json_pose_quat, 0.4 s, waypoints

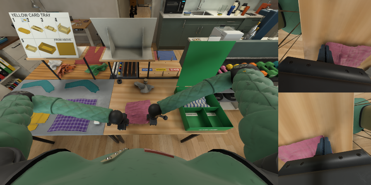R 413 -99 17, 3 1 -100, -100 1 -3, 3. L 388 101 20, 12 -20 -97, 99 0 13, 2. Base. Head 0 52. Camera 137 1 763, 61 0 -79, 0 -100 0
{"right": {"position": [0.413, -0.099, 0.017], "rotation": [0.011, -0.705, 0.709, -0.008], "gripper": 0.003}, "left": {"position": [0.388, 0.101, 0.020], "rotation": [0.116, 0.707, 0.697, -0.028], "gripper": 0.002}, "base": [0.000, 0.000, 0.000], "head": [0.002, 0.906]}

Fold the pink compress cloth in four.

{"right": {"position": [0.423, -0.100, 0.053], "rotation": [0.001, -0.704, 0.710, 0.035], "gripper": 0.006}, "left": {"position": [0.398, 0.104, 0.053], "rotation": [0.073, 0.707, 0.702, -0.053], "gripper": 0.004}, "head": [0.000, 0.905]}
